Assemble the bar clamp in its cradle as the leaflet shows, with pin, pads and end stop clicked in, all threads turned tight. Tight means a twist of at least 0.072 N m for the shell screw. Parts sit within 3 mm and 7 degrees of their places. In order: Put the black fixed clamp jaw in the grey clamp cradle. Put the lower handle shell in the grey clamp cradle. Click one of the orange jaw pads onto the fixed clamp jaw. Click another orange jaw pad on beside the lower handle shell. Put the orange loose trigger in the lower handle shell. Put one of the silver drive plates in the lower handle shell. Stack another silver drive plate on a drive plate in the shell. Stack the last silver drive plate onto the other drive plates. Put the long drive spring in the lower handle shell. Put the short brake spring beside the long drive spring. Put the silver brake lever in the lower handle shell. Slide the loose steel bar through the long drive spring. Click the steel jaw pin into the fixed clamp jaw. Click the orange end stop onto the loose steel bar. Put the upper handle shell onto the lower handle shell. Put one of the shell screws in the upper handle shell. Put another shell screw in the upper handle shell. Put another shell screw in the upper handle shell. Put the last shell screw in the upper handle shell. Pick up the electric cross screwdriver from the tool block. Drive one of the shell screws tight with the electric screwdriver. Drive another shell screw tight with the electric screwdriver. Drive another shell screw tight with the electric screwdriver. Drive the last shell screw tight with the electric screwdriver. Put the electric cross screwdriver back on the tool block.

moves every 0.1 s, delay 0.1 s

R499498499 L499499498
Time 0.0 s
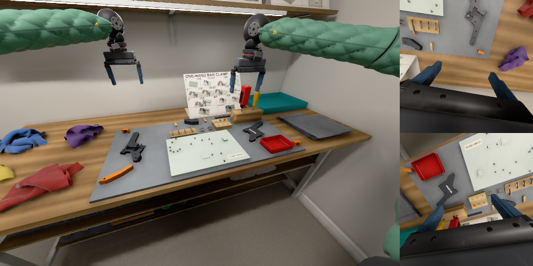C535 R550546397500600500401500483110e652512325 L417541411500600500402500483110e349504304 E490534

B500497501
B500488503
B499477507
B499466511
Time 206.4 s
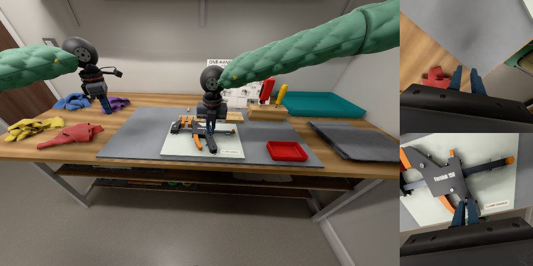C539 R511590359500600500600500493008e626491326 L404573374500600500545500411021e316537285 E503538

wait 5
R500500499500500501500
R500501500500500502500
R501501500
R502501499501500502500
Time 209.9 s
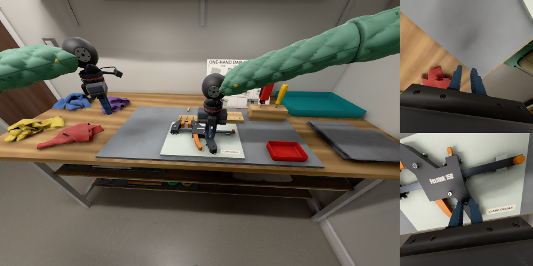C539 R511595360497600500600503493016e627495328 L404573374500600500545500411021e316537285 E503538

R502491501
R507486505
R515484513500500500511
R526489524
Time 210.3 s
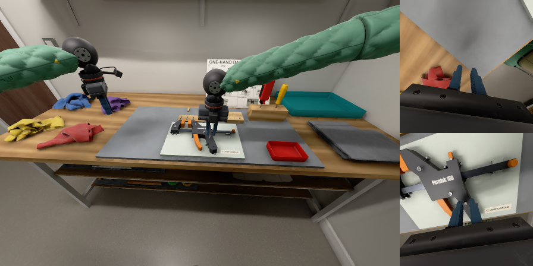C539 R513592361497600501600503493016e628494327 L404573374500600500545500411021e316537285 E503538

R535496534
R541500540500500499500e518514495
R541500540e515513496
R542499541e513513497
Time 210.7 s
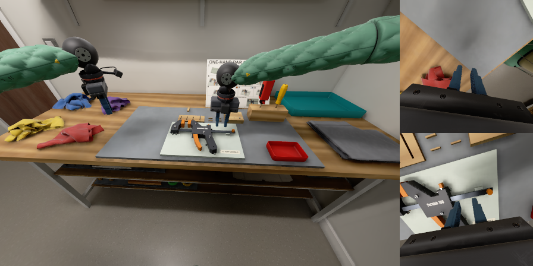C539 R527590376498600500600502493027e636498323 L404573374500600500545500411021e316537285 E503538

R541499540
R541499540500499499500
R541500539
R539500538
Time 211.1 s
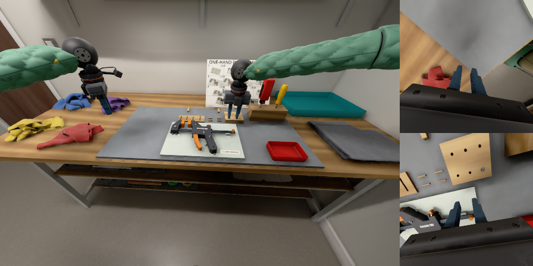C539 R544591393499600499600501494027e643503320 L404573374500600500545500411021e316537285 E503538

R532502531501500499500e501509504
R521508520
R510510509
R504508502
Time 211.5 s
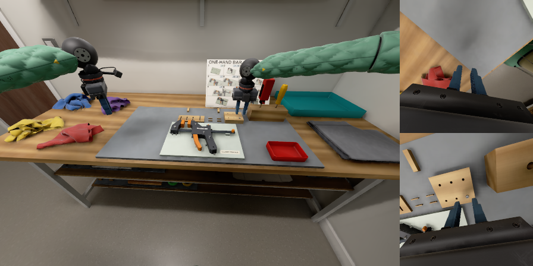C539 R555593404500600500600500494027e646507320 L404573374500600500545500411021e316537285 E503538

hold
hold
hold
hold
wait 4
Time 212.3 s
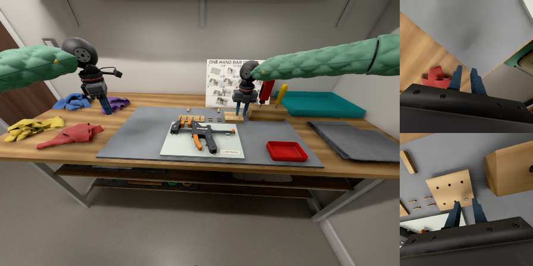C539 R555595404500600500600500494027e646508320 L404573374500600500545500411021e316537285 E503538

R500504499
R500509499
R501513499
R501511499
R501507498
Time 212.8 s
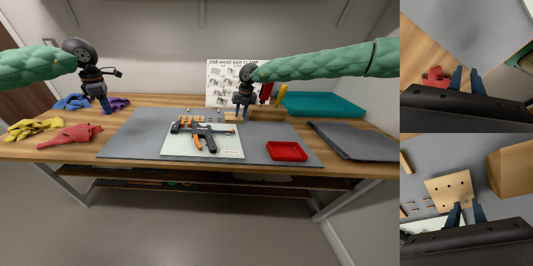C539 R555598404500600500600500494027e646509321 L404573374500600500545500411021e316537285 E503538

hold
hold
R501499499500500500473
hold
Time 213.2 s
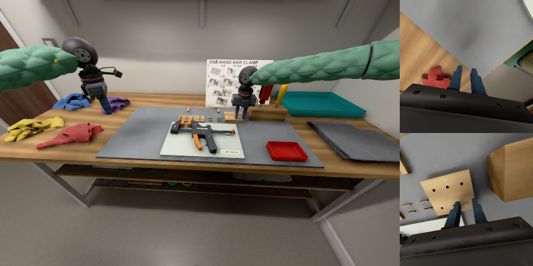C539 R555600404500600500600500494027e646510321 L404573374500600500545500411021e316537285 E503538

hold
hold
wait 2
R501498499
R501493499
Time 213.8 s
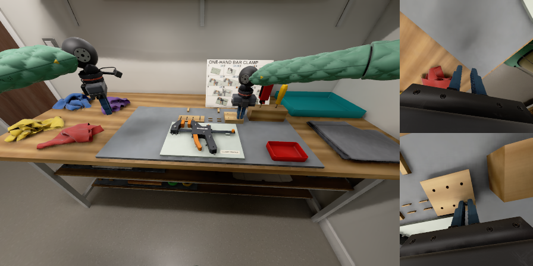C539 R555600404500600500600500494008e646510321 L404573374500600500545500411021e316537285 E503538

R501487499
R501483499
R500483498
R497482494e495493501
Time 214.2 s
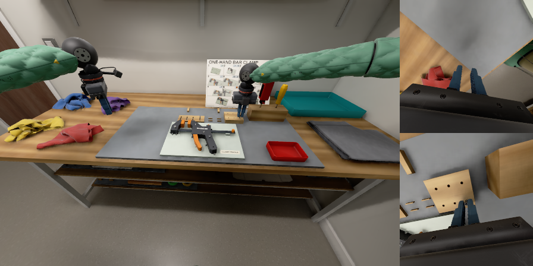C539 R555596404500600500600500494008e646509320 L404573374500600500545500411021e316537285 E503538

R492482487e495491500
R483486473e495491499
R475492462e495492500
R471495455e494492501
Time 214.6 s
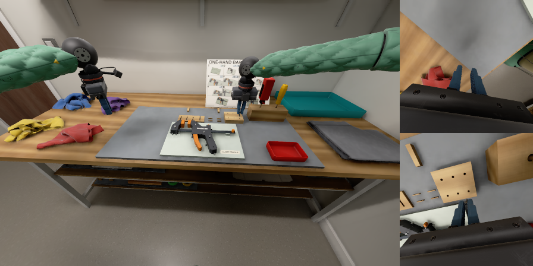C539 R551590399500600500600500494008e646504318 L404573374500600500545500411021e316537285 E503538

R469495453e492491502
R469497452e491492503
R469496453e489491505
R469496453e487490506
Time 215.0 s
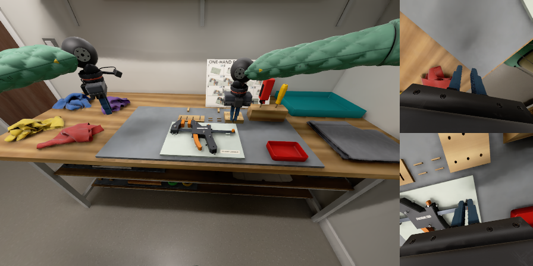C539 R539588380500600501600500494008e644499317 L404573374500600500545500411021e316537285 E503539

R468496452e484489507
R469496453e482489508
R469495453e481489509
R471497456e479490510
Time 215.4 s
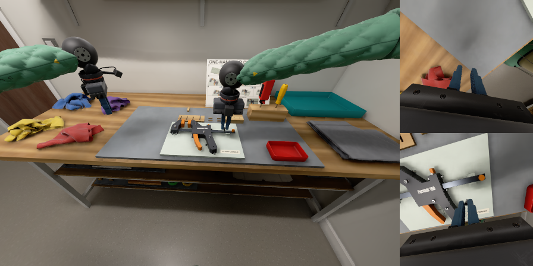C539 R526587361500600501600500494008e638493318 L404573374500600500545500411021e316537285 E503539

R475499461e480492510
R484504474e485497510
R492509486
R498508495
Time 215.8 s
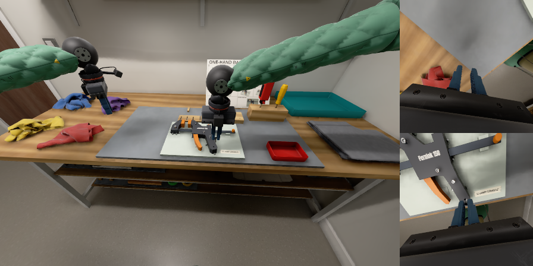C539 R515587346500600500600500494008e632489321 L404573374500600500545500411021e316537285 E503538

hold
hold
hold
hold
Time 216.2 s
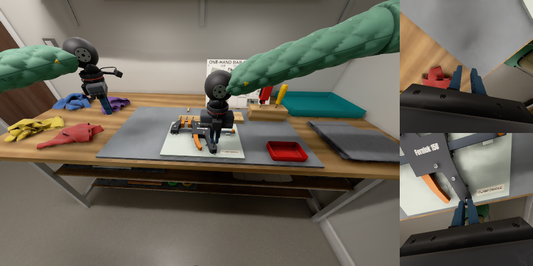C539 R514590345500600500600500494008e630490322 L404573374500600500545500411021e316537285 E503538

hold
hold
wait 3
R500500499501500501500
R500501499501500502500
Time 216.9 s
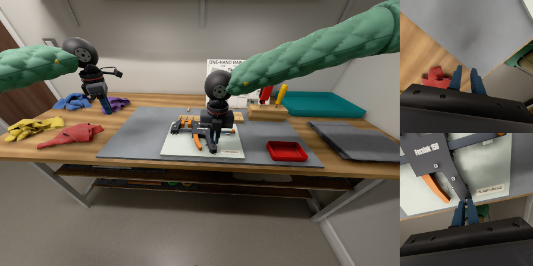C539 R514590345500600500600500494008e630490322 L404573374500600500545500411021e316537285 E503538

R501502499
R501502499500500502500
R500502499501500502500
R500502499
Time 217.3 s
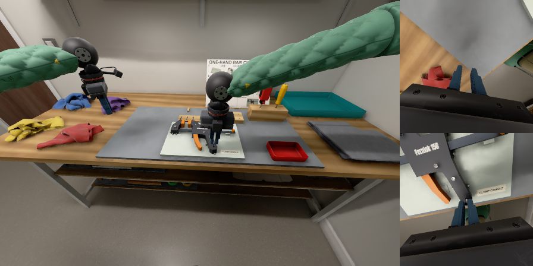C539 R514591345498600501600502494008e632491322 L404573374500600500545500411021e316537285 E503538

R501501499
R501501499
R501502499
R501503499
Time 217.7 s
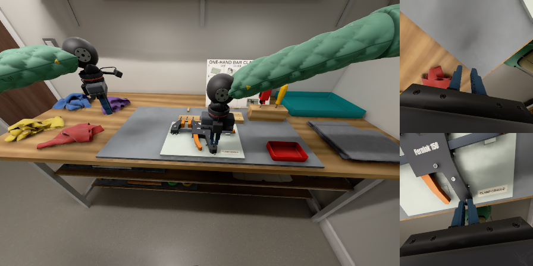C539 R514592345497600502600503494008e632492322 L404573374500600500545500411021e316537285 E503538

R501503499
R501503499
R500503499
R500503500
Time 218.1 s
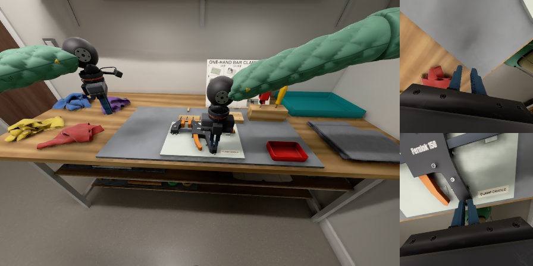C539 R514594345497600501600503494008e632493323 L404573374500600500545500411021e316537285 E503538

R501503500
R501503499
R501499499
hold
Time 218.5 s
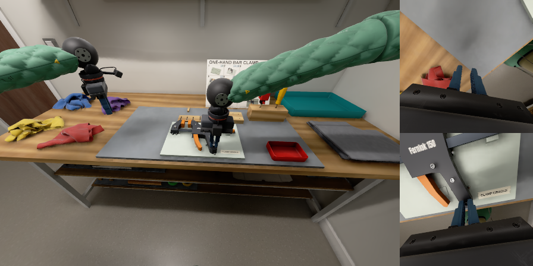C539 R514595346497600502600503494008e632493324 L404573374500600500545500411021e316537285 E503538

hold
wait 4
R501499499
R501500499
hold
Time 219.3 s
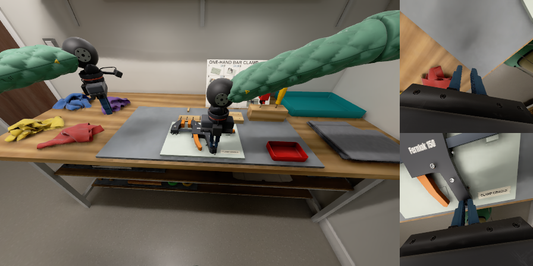C539 R514595345497600501600503494008e632493324 L404573374500600500545500411021e316537285 E503538

hold
hold
R500499499
hold
R501499498
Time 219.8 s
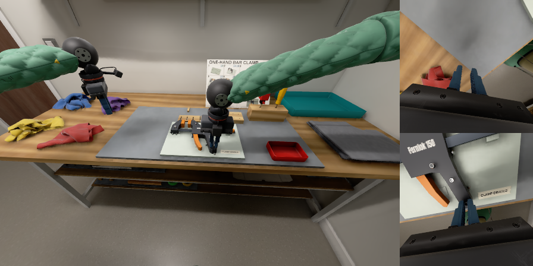C539 R514595345497600501600503494008e632493324 L404573374500600500545500411021e316537285 E503538

hold
R502498499
R502498500
hold
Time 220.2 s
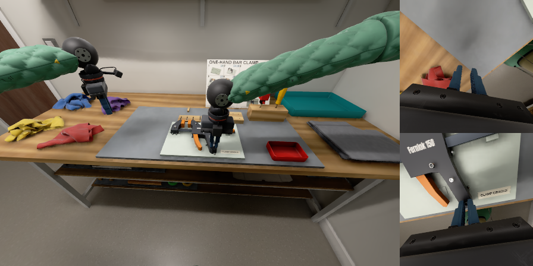C539 R514595345497600502600503494008e632493324 L404573374500600500545500411021e316537285 E503538

R501499500
R500499500
hold
R499499499500500500500
hold
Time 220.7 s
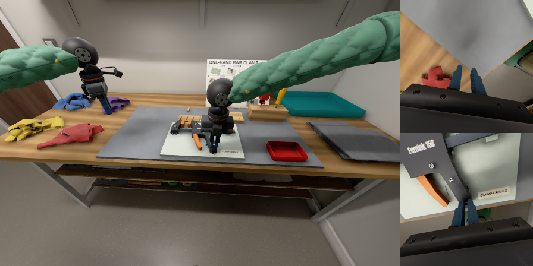C539 R514595346497600501600503494008e632494324 L404573374500600500545500411021e316537285 E503538

hold
hold
R501499498
hold
hold
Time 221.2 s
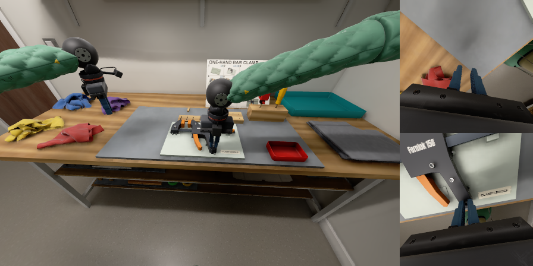C539 R514595345497600501600503494008e631494324 L404573374500600500545500411021e316537285 E503538

R502498499
hold
hold
R501499499
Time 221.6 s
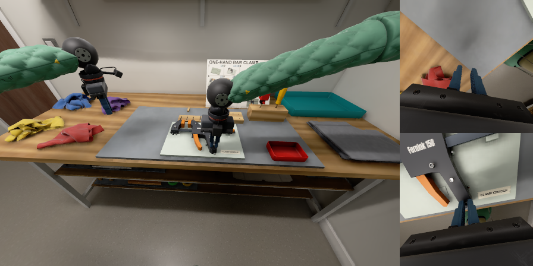C539 R514595345497600501600503494008e632494324 L404573374500600500545500411021e316537285 E503538

R500500500
R500501500
R501501499
hold
R501499499
hold
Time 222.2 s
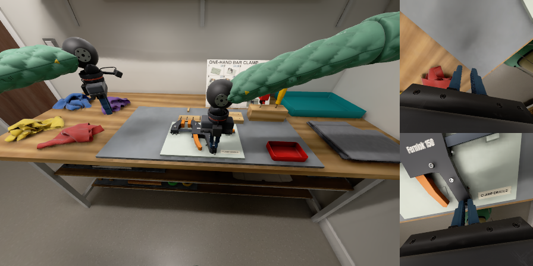C539 R514595345497600501600503494008e632494324 L404573374500600500545500411021e316537285 E503538

R501499499500500500510
R501499499500500500508
hold
hold
hold
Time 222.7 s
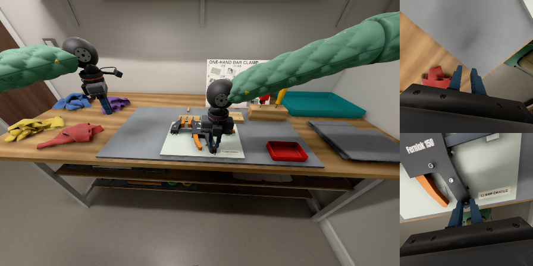C539 R514596345497600501600503494016e632494324 L404573374500600500545500411021e316537285 E503538

R501496499
R501492499
R504484503500498500500
R509478508500494500540
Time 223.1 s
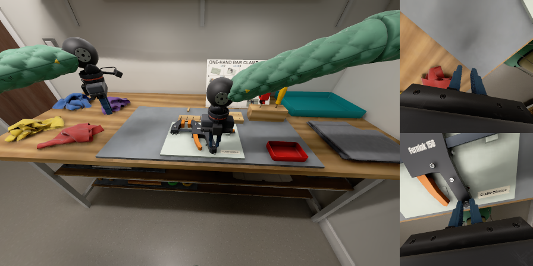C539 R514594345497600501600503494016e632493324 L404573374500600500545500411021e316537285 E503538

R520473518501488500540
R530472528501482500538e525508485
R537471534500478499500e526510485
R538471535500476499500e524512487
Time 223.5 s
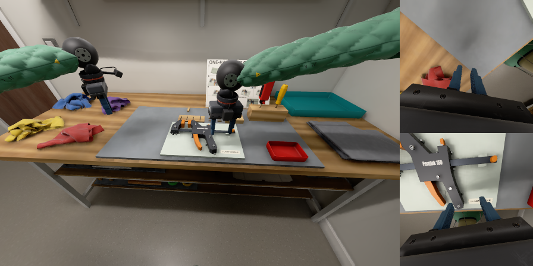C539 R523583354497600501599503514060e640494318 L404573374500600500545500411021e316537285 E503538

R539470537501475499500e521513488
R538471536501476499500e518512490
R538470537501476499500e515511492
R538470536500476499500e511510495
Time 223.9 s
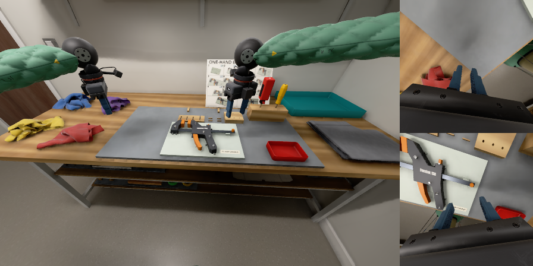C539 R539571370498600500589502547060e650498311 L404573374500600500545500411021e316537285 E503539

R539469537500476499500e509509496
R538471536501476499500e506508499
R538470536501476499500e503506501
R539469537501476499500e501506503
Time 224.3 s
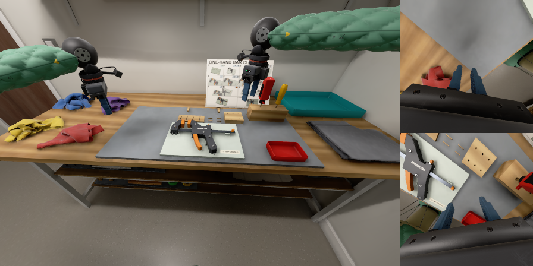C539 R554559385498600500567501574060e655502307 L404573374500600500545500411021e316537285 E503539

R538470536500476499500e498505505
R538471536500476499500e496504507
R537471536500476500500e494503509
R538471537501476500500e492503511
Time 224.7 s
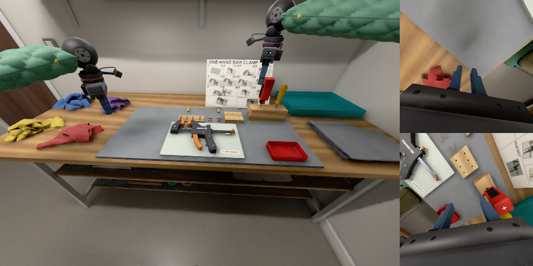C539 R570547401499600499539501592060e656503307 L403573374500600500545500411021e316537285 E503539

R535481533501478499500e492505512
R530494528501481499500e492507513
R520507518500488499500
R509515507500495499500
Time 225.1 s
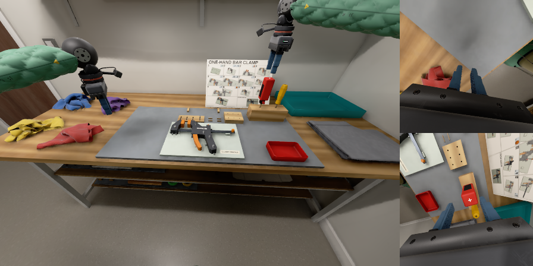C539 R583542414499600499510501599060e654504310 L403573374500600500545500411021e316537285 E503538

R502512499
R501504498501500500500
hold
hold
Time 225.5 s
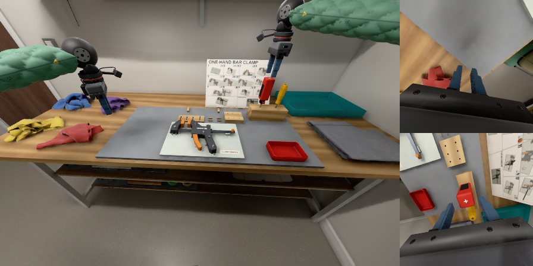C539 R584546414500600500508500600060e655507310 L403573374500600500545500411021e316537285 E503538

hold
hold
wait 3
R501506498500499500500
R502514498500498500500
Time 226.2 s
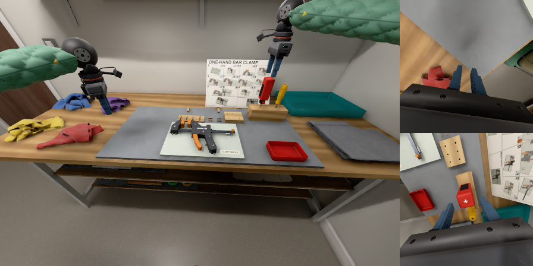C539 R584546415500600500508500600060e655507310 L403573374500600500545500411021e316537285 E503538

R502524498500497500500
R502530498
R502534498e501514506
R502532499
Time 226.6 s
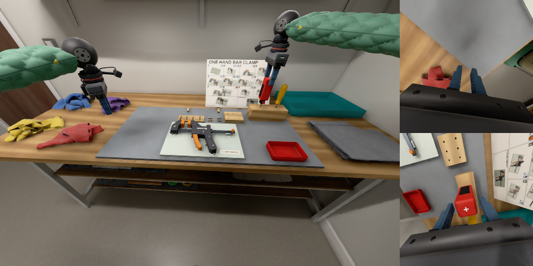C539 R584557414500600499505500600060e657511310 L403573374500600500545500411021e316537285 E503538

R501526499
R500519498
R500509498
R501503499500500500460
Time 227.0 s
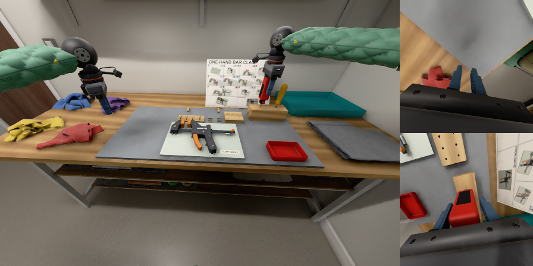C539 R584567414500600499505501600060e658515311 L403573374500600500545500411021e316537285 E503538

R501499499501500500460
R501499499500500500460
R501498499500500500490
R501497499500500500490
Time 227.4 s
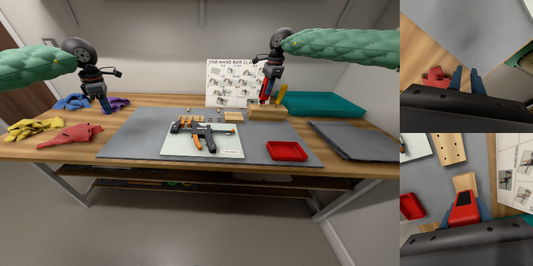C539 R584567414500600500505500600042e658515311 L403573374500600500545500411021e316537285 E503538

R501492498500500501490
R501485498
R501476498
R501468498e490488506
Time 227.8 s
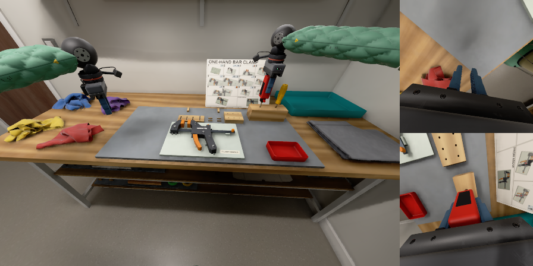C539 R584564414499600500505500600042e658515310 L403573374500600500545500411021e315537284 E503538

R500463498e490487505
R499463498e489487506
R493470496e488488507
R483475493
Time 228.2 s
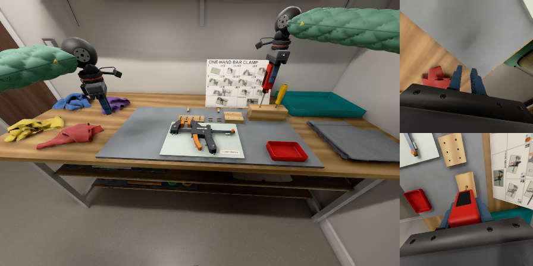C539 R584551414500600500505500600042e657510310 L403573374500600500545500411021e316537285 E503538

R466487487
R453497483
R444502480
R443502479e476493520
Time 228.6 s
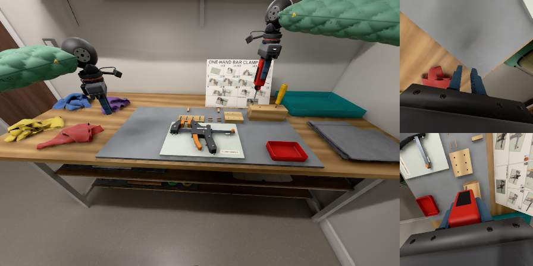C539 R568547409500600500505500600042e652505312 L403573374500600500545500411021e316537285 E503538

R442501479e473490520
R441501479500500500500e470490521
R442501479e469492522
R442502479e467493523
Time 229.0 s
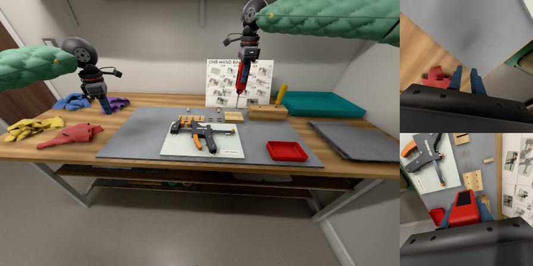C539 R544549401500600500505500600042e643501319 L404573374500600500545500411021e316537285 E503538

R443502479e466493522
R442503479e463494523
R442502479e461494522
R442501478e459493522
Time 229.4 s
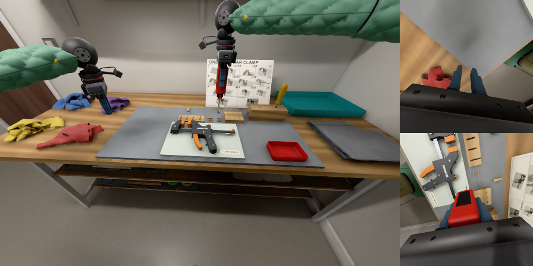C539 R520551393500600500505500600042e631497326 L404573374500600500545500411021e316537285 E503539

R446501480e460495520
R451501482e461496519
R467506487e472502515
R482508492e482505511
